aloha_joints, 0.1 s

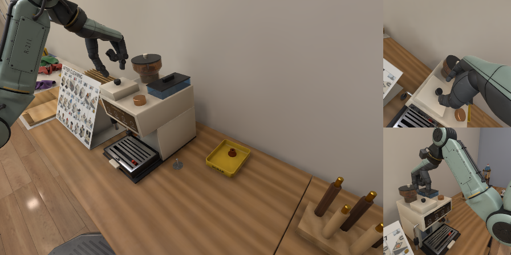R joints 15 4 139 5 -103 -5, 505 -74 1092, 4 0 -100, 99 -13 4, 28, tips 19 23 148, 20 89 150, 8 53 89, -13 48 80. Torso joints 757. Camera 82 -630 1309, 68 42 -60, 49 -87 -6
[0.261, 0.063, 2.425, 0.092, -1.804, -0.079, 0.24, 0.019, 0.023, 0.148, 0.020, 0.089, 0.150, 0.008, 0.053, 0.089, -0.013, 0.048, 0.080, 0.757]

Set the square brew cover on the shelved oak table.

[0.261, 0.060, 2.423, 0.093, -1.801, -0.080, 0.25, 0.019, 0.024, 0.148, 0.020, 0.089, 0.150, 0.008, 0.053, 0.089, -0.013, 0.048, 0.079, 0.757]
